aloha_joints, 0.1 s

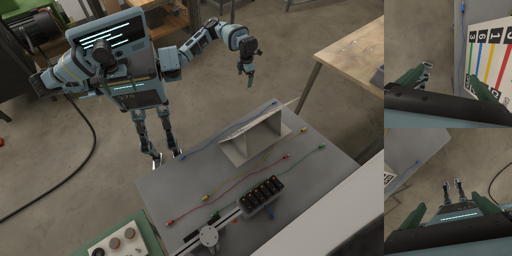R joints 151 9 -74 91 -48 106 -85, 299 15 447, 0 0 -100, 0 -100 0, 110. L joints 85 129 -56 106 109 -95 82, 176 646 268, 4 1 -100, 99 16 4, 110. Torso joints 452. Base. Camera 1065 309 1119, -58 0 -81, 13 99 -10
[1.480, 2.250, -0.984, 1.842, 1.910, -1.653, 1.428, 1.00, 2.635, 0.155, -1.300, 1.596, -0.839, 1.858, -1.491, 1.00, 0.452, 0.000, 0.000, 0.000]

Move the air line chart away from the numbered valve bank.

[1.604, 2.248, -1.124, 1.881, 1.880, -1.632, 1.543, 1.00, 2.640, 0.154, -1.298, 1.593, -0.837, 1.862, -1.490, 1.00, 0.451, 0.000, 0.000, 0.000]
